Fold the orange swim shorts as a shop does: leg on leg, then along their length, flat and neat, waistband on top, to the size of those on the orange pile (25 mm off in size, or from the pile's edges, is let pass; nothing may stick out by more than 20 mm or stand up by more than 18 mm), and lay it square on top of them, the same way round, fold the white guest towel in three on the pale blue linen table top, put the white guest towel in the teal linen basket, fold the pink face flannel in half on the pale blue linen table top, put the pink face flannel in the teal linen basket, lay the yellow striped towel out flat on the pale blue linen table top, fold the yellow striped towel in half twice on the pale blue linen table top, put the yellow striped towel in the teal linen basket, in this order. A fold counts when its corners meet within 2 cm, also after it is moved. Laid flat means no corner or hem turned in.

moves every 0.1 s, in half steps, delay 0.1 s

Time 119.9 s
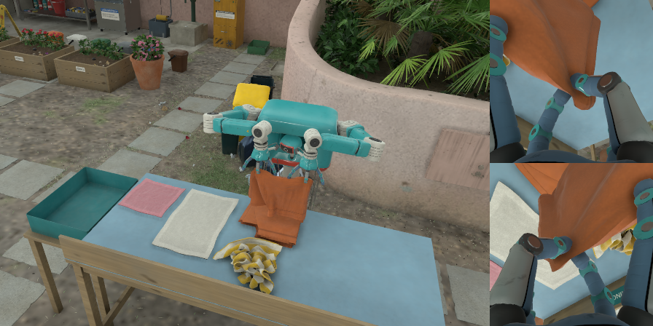C533 R531745607502600497473498404002t500492620i576500622m500508619r425500622e478705663 L584745593499600499522502598002t500507622i576500621m500492620r425500622e656704615

R487504466492494502500 L473504473490508500500
R487504462490494504500 L469504469490510500500
R487504460490494504500 L465504469488512500500
R491504462488492504500 L465506473488512502500
R495504468488490504500 L463506481486514502500
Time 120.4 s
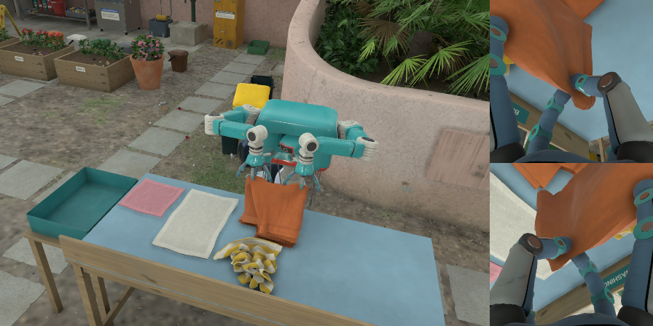C533 R524745593500600490473490404002t500492620i576500622m500508619r425500622e480706661 L577745579497600491523510597001t500507621i576500621m500492620r425500622e649704616

R501504476488490506500 L464506489486516500500
R505504482488490506500 L464506497486516500500
R512504488488488504500 L464508507486518500500
R516504493488488504500 L464508515486520500500
R520506499488488506500m500477483 L467508521488520500500
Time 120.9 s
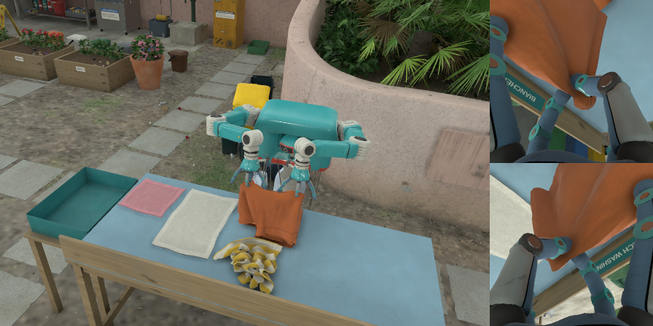C533 R517745581497598480472480406002t500492620i576500622m500508619r425500622e482706660 L571745566495598480523521595001t500507621i576500621m500492620r425500622e641704616

R522504505488488506500 L469508529488520500500
R526504511488488504500e535514479 L473508537486520500500
R529506517488488504500 L475508543488520498500
R533508523496486504500 L478512551496520496500
R535514529506486502500 L478518557504520494500
